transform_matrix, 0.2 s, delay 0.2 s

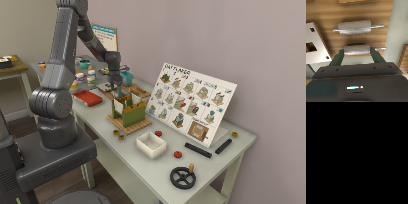R 479 217 904, 0 0 -100, -4 -100 0, 81. Base. Camera -84 -776 1431, 59 66 -47, 76 -66 2
matrix: 0.999 -0.044 0.000 0.479 -0.044 -0.999 0.000 0.217 0.000 0.000 -1.000 0.904; gripper: 0.081
base: 0.000 0.000 0.000

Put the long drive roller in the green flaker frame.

matrix: 0.999 -0.043 0.002 0.454 -0.043 -0.999 0.001 0.193 0.002 -0.001 -1.000 0.950; gripper: 0.071
